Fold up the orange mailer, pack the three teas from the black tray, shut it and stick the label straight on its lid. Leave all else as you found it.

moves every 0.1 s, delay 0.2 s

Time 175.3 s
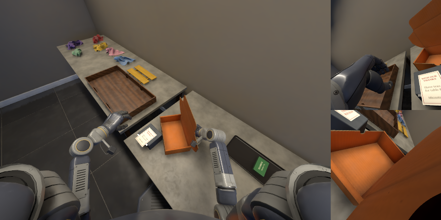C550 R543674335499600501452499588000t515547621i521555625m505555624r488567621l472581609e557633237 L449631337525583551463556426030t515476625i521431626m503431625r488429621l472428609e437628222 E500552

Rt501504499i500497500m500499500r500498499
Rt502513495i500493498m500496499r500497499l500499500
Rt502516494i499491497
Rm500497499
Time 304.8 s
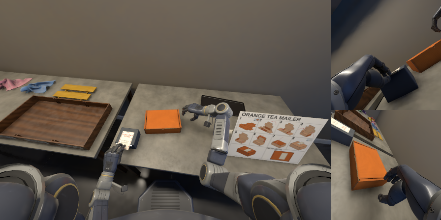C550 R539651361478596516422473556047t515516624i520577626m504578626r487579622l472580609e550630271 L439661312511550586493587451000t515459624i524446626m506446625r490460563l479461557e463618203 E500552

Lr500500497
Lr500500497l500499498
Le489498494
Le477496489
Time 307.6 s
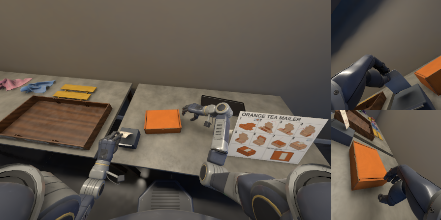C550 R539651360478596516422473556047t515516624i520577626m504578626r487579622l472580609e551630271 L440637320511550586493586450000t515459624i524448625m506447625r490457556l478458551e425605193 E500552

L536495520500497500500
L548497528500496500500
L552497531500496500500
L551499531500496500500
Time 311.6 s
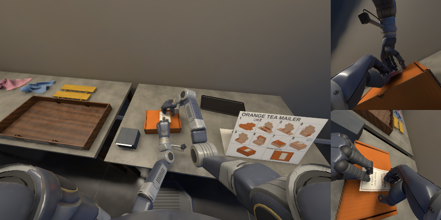C550 R507659371504600499410504543045t515516624i520575625m504577625r487579622l472580609e541620290 L502657354495555584507584446000t515459624i524448625m506447625r490457556l478458551e474628230 E500552

R501507482m500501501
R501507480i501502501
R501508480
R501508481i502498500
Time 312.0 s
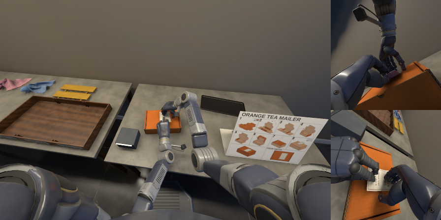C550 R507659367503600500410503544048t515516624i520580625m504578625r487579622l472580609e542623286 L502657354496555584507584446000t515459624i524448625m506447624r490457556l478458551e474628230 E500552

R502508483i502497500
R502508488i502496500
Ri501495500
R501507494i501495500
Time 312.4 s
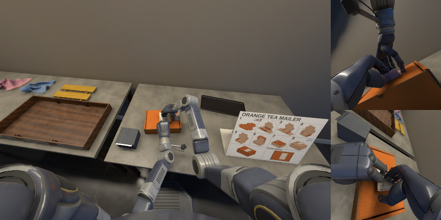C550 R507659362503600500410502544049t515516624i521582625m504578625r487579622l472580609e543626280 L502657354496555584507584445000t515459624i524448625m506447624r490457556l478458551e474628230 E500552

Ri501494500m501500500
hold
R502507495i501494500 Le494503502
Ri500494500 Le489505504
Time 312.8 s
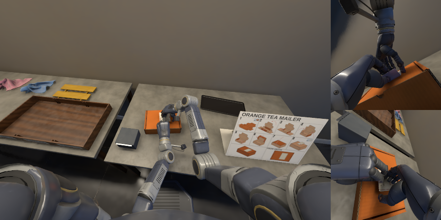C550 R507659361503600500410503544048t515516624i521580625m504578625r487579622l472580609e543626280 L502657354496555584507584446000t515459624i524448625m506447624r490457556l478458551e474628230 E500552

Rm500501501 Lt501490496i498505498m500503498e488505504
R502507496i500494500 L500498499t500496498i499502499m500501499
R502508497i500494500 L500497499t500501500i500499500m500499500
R503509498i500494500 Lt500502500i501498500m500498500
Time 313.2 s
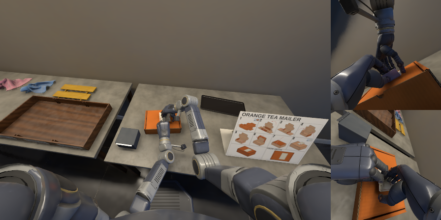C550 R507659361503600499410503543048t515516624i522579625m504577625r487579622l472580609e543626280 L502657354496555584507584446000t515460624i524448625m506447624r490457556l478458551e470629231 E500552

R503509499 L500498498t500502500i501496500m500496500
R503510500m500503501 L500498499t500502499i500495500m500495500
R503510500i499495500 L500498499t500505499i500491500m500493501r500501504l500501501
R504510500m500504501 L500498499t500504499l501502505
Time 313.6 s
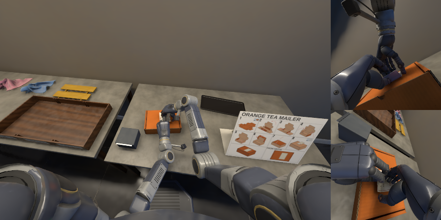C550 R507659362502600499410502543046t515516624i522577625m504576625r487579622l472580609e543625281 L502656354495554584507584446004t515465625i524447625m506445624r490457556l478458551e470629232 E500552

Ri498497500 L501497499t500503499i500495500m500496501r500502507l500501504
Ri498498500m499505502 L501496499l500501503
R505510499m499506502 L501494498t500498499r500499503l500500502
Ri498499500 L501491497t499496499r500500502
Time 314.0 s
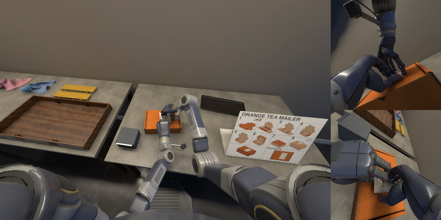C550 R507659363502600499410502542045t515516624i522575625m505576625r487579622l472580609e543625282 L502656355495554584507584446019t515472625i524438625m506439625r490458560l478460555e470629232 E500552

Ri498500500 L501489496t499494498r500500502l500500502
Ri499501500m499507502 L501488495t499491498r500501502
Ri499502501 L501487494t499489497l500500502
R504510498i499503501 L500486493t499486497r500501501
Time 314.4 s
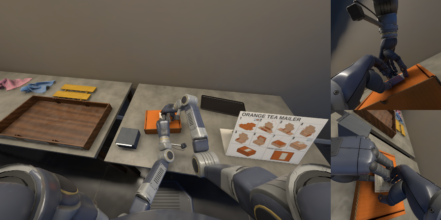C550 R507659362502600499409502542044t515516624i521574625m505576625r487579622l472580609e543625282 L501653354495555584507584446025t516478625i524438625m506438625r490459565l478460557e471629230 E500552

Ri499504501m499508502 L500486493t499484496l501500501e500497492
Ri499505501 L500488494t499481496e500498494
R504512498498501497500i499506501m499503501 Lt499481495l501501501
Ri500506501m500496499 L500496497t499482495
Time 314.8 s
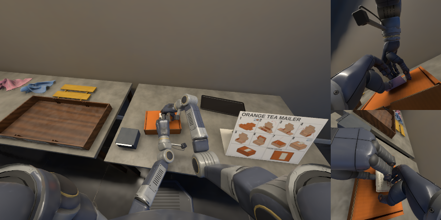C550 R507659363502600500409502542046t515516624i521573625m504580626r487579622l472580609e543625282 L501650353495554584507584446025t515477625i524438625m506438625r490460566l478460559e471628228 E500552

Ri500506501m500495499 Lt500485496
Ri501505501m501495499 Lt501489497
Rm501498500 Lt501495499
Ri502500501 L500497497t501499500
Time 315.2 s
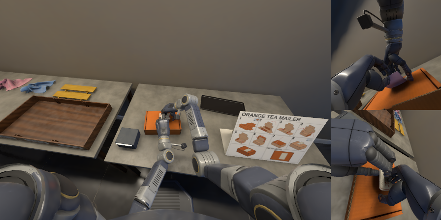C550 R507659363502600500410502543049t515516624i519580625m504578625r487579622l472580609e543625282 L501648352495554584507584446007t514460622i524438625m506438625r490460566l479461560e471628227 E500552

R502511495 L499494495t501502501
Ri502499501 L499491494t501503501
Ri502499501 L498489493t501502500e498498493
Ri501498500 L498489492e495499493
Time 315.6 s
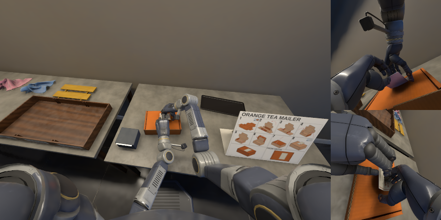C550 R507659363502600500410502544048t515516624i520581626m505577625r487579622l472580609e543625282 L501647351495555584507584446011t515464624i524438625m506438625r490460566l479461560e471627225 E500552

Rm499500501 L499490492t501497499e495499494
Rm499501501 L499494494t500499500e498499496
Lt500503501e499500499
hold
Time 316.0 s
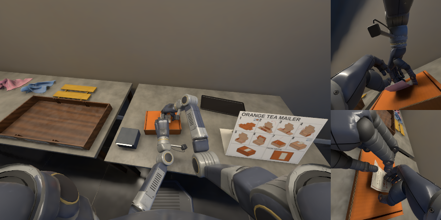C550 R507659363502600500410502543047t515516624i522578625m504577625r487579622l472580609e543625282 L500643349496554584507584446013t516466623i524438625m506438625r490460566l479461560e469627223 E500552

L500500501t500502500
L499500500
R503510496i500501501m500502501 L490499495
R503509496 L478498489
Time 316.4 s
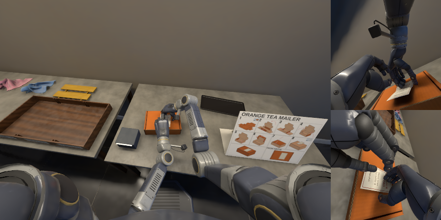C550 R507659363502600500410502543046t515516624i521578625m504577625r487579622l472580609e543625282 L500643349495555584507584446016t515468624i524438625m506438625r490460566l479461560e469627223 E500552

R503509495 L471498487
R503509494m500502501 L468497488
R503509491 L468497492500500500500
R502509488i500499500m500501501 L469497497500501500500
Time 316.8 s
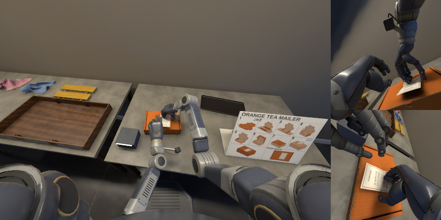C550 R507659363502600500410502543048t515516624i521579626m504578625r487579622l472580609e543625282 L490642344496554584507584446016t515469624i524438625m506438625r490460566l479461560e465626217 E500552

R502509482 L468496499500502500500
R502509477 L467494498499504500500
R502509475i502496500 L468495497499505500500
R502509475i502495500m501499500 L469496498500505501500
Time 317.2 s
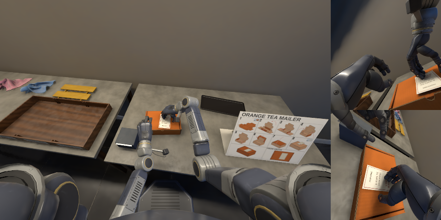C550 R507659359502600500410502544050t515516624i519581626m504579626r487579622l472580609e543627278 L476641343498555584505584445016t515469624i524438625m506438625r490460566l479461560e459624212 E500552

R502509479i502495500 L472496500500505501500
R502507484i501496500m501499501 L476496500499504500500
R503502489 L482497500499503500500
R503496492 L488497500500502501500
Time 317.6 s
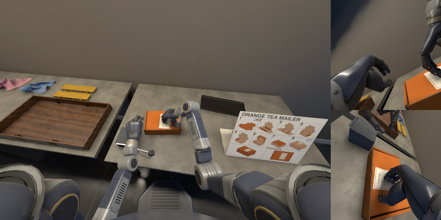C550 R508659352503600500410503544047t515516624i521578625m504578625r487579622l472580609e545629272 L464639343505555583500583445016t515469624i524438625m506438625r490460566l479461560e447624211 E500552

R504487495i500501500 L494499499
R505479497i499502500 L498500498500500500500
R510478497501502501500i499503500m500500499e497499502
R516482496502504503500
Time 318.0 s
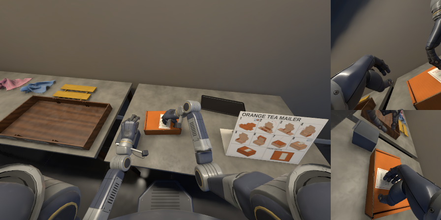C550 R509656349504600498410505543046t515516624i522576626m504578626r487579622l472580609e546630271 L460638343507556583498583444016t515469624i524438625m506438625r490460566l479461560e441624210 E500552

R526485493504507506500
R536486491507510509500
R543487490509513511500 L501499499
R547489490510515512500
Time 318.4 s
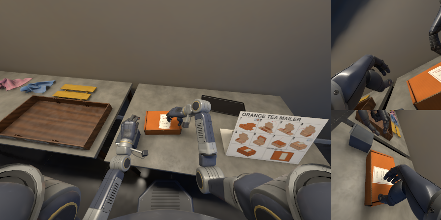C550 R518648347498600503414497550047t515516624i521578626m504578625r487579622l472580609e547631268 L460638342507556583498583444016t515469624i524438625m506438625r490460566l479461560e441623210 E500552

R548491490510515513500
R546492491510515513500
R541492492508514511500
R534493493507511509500
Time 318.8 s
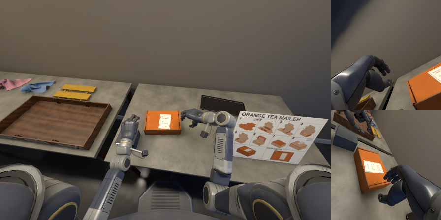C550 R537643344482596520430473566047t515516624i521578626m504578625r487579622l472580609e551634254 L460638343507556583498583444016t515469624i524438625m506438625r490460566l479461560e440624210 E500552

R521495495505507505500
R508498498
hold
hold
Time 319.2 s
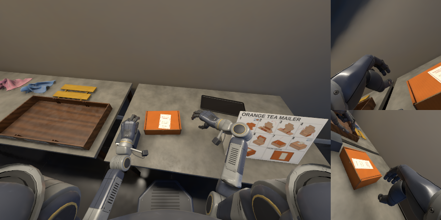C550 R549640342475591532443459572047t515516624i521578626m504578625r487579622l472580609e552634245 L460638343507556583498583444016t515469624i524438625m506438625r490460566l479461560e440624211 E500552

R481503504497506499500t500498500i500502500m500502500r500502500l500503500
R463505510494512498500t500489500i500511500m500511500r500511500l501508500
R452506512494515496500t500484500i500516500m500516500r500516500l501512499
R448506514494517496500
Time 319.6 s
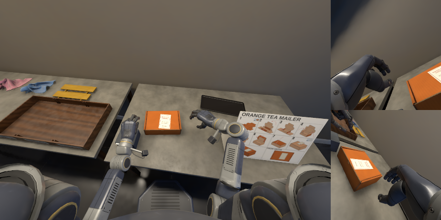C550 R544641344478593530447462576049t515515624i521579626m504579625r487580622l472582609e552634243 L460638343507556583498583444016t515469624i524438625m506438625r490460566l479461560e440624210 E500552

R446506515493518496500l500505498
R448506515493519496500l499504499
R453507514493518497500
R459509512492518498500
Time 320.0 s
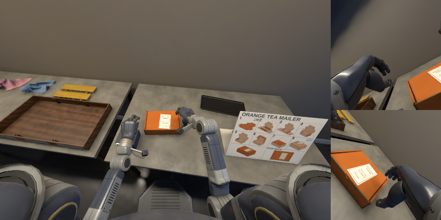C550 R522645350491597524467474591079t515500624i521594626m504594625r487594622l473593608e554634245 L460638343507556583498583444016t515469624i524438625m506438625r490460566l479461560e441624211 E500552

R466512511491519498500
R472515510490519499500
R479516508491517500500
R485516505492513500500
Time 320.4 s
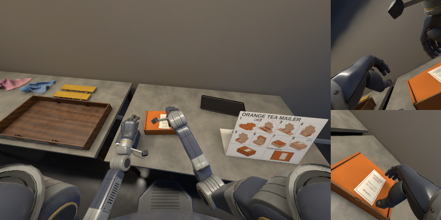C550 R506650355499599512493488599080t515499624i521594626m504594625r487595622l472596607e547633259 L460638343507556583498583444016t515469624i524438625m506438625r490460566l479461560e441624210 E500552

R493514502496507500500
R499510500
R501508499
R501507499
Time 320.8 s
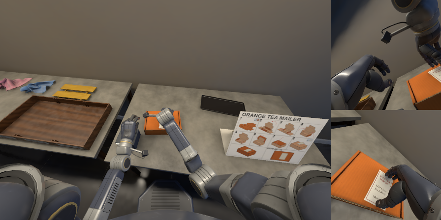C550 R500656357501600503509497600080t515499624i521594626m504594625r487595622l472596607e540630267 L460638342507556583498583444016t515469624i524438625m506438625r490460566l479461560e441624210 E500552

R501506499
R501506499
R501505499
R501506499499500500500
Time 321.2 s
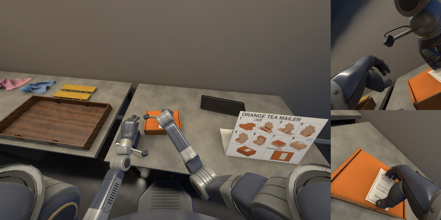C550 R500659357500600503508497600080t515499624i521594626m504594625r487595622l472596607e541630267 L460638343507556583498583444016t515469624i524438625m506438625r490460566l479461560e441624210 E500552

R501506499
hold
Rm500502501
Rt501501500
hold
R501506499498498500500
R501507499498496500500m500503502
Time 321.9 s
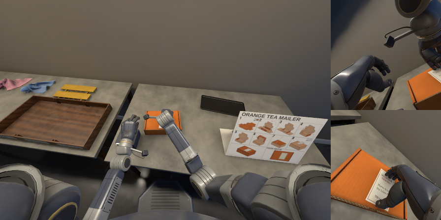C550 R500660358500600504509496600080t514499624i521594626m504593625r487595622l472596607e541630267 L460638343507556583498583444016t515469624i524438625m506438625r490460566l479461560e441624211 E500552

R501507500498495500500t501502501
R501508501498495500500t500502501m501504502
R500509501498494501500m501505502
R500509500498494500500t498503500m501506501
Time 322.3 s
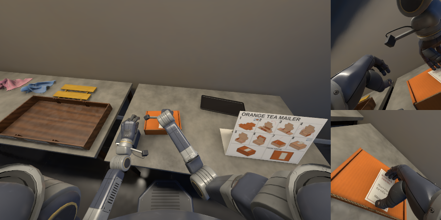C550 R500660359501600504504496600079t516498624i521594626m503592625r487595622l472596607e541631267 L460638343507556583498583444016t515469624i524438625m506438625r490460566l479461560e441624211 E500552

R501510500498495500500
R501510500498495500500t497504500m502506501
hold
Rt496505501
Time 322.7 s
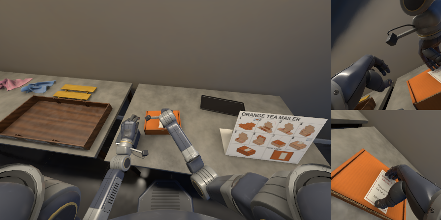C550 R500659360500600505497495600081t517497624i521594626m503593625r487595622l472596607e542631267 L460638343507556583498583444016t515469624i524438625m506438625r490460566l479461560e441624211 E500552

Rt496506501
Rm502504501
R501509499t497504501m501502501 Lt500505500i500495500m500495500
R501504499t499507501i500498500m501499500 Lt500513500i500487500m500487500
R501497499t499512501i500495501m500497500 Lt500521500i500479500m500479500
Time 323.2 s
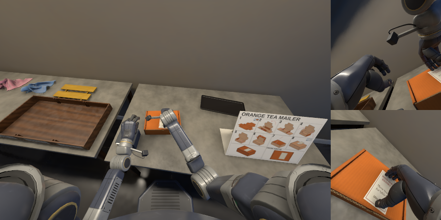C550 R500659360500600505495495600081t516498625i521594626m504595625r487595622l472596607e542631267 L460638343507556583498583444016t515469624i524438625m506438625r490460566l479461560e441624211 E500552

R501489499t500518500i500491501m500495500 Lt500521500i500479500m500479500
R502482499t501516500i500492501m500495500
R508481496501497501500t500490499i500505499m500502500
R516481492503495501500m500503500
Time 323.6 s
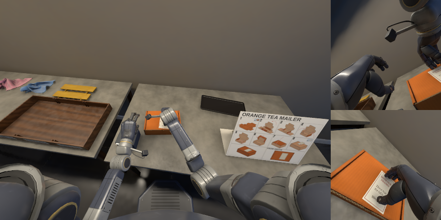C550 R500657359500600503495497600062t515513626i521588626m504592625r487595622l472596607e542630267 L460638343507556582498583444060t515490624i524415625m506416625r490460566l479461560e441624210 E500552

R529482489505492502500
R540482486507488503500
R549483483510485503500
R553483481511484503500
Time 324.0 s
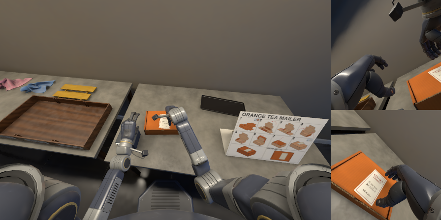C550 R509649356497600509485491598078t515501625i521594625m504594625r487595622l472596607e545632263 L460638343507556583498583444067t515494624i524412625m506412625r490460566l479461560e441623210 E500552

R554484481510484503500
R552485482510484503500
R546487484509485503500
R537489487508488502500
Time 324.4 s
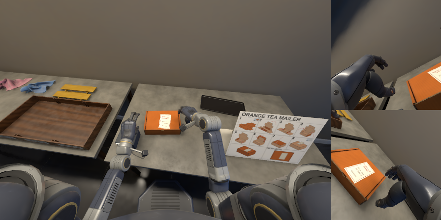C550 R532641349489597522464475590079t515500625i521594625m504594625r487595622l472596607e553634248 L460638343507556583498583444067t515494624i524412625m506412625r490460566l479461560e440624210 E500552

R521493492505493501500
hold
hold
hold
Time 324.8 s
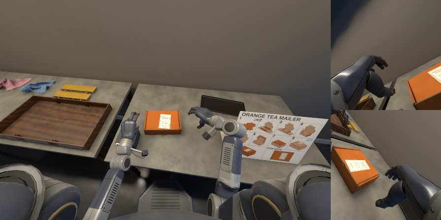C550 R545637345483594530452465581079t515500625i521594625m504594625r487595622l472596607e552634244 L460638343507556583498583444067t515494624i524412625m506412625r490460566l479461560e440624210 E500552

hold
hold
L500499498
hold
hold
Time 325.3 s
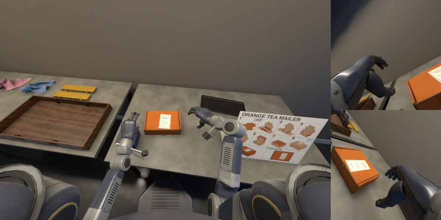C550 R545637345483594530452466581079t515500625i521594625m504594625r487595622l472596607e552634244 L460638343507556583498583444067t515494624i524412625m506412625r490460566l479461560e440624210 E500552

hold
hold
hold
hold
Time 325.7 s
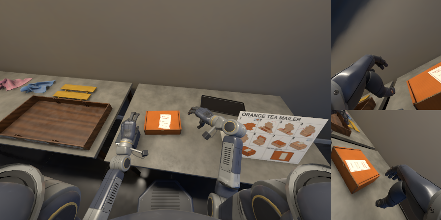C550 R545637345483594530452466581079t515500625i521594625m504594625r487595622l472596607e553634244 L460638343507556583498583444067t515494624i524412625m506412625r490460566l479461560e440623210 E500552

hold
hold
hold
hold
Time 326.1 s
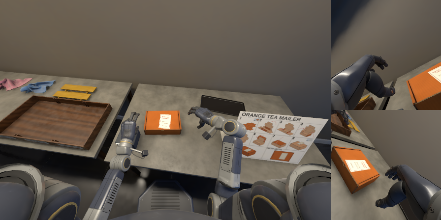C550 R544637345483594530452466581079t515500625i521594625m504594625r487595622l472596607e552634244 L460638343507556583498583444067t515494624i524412625m506412625r490460566l479461560e440623210 E500552

done
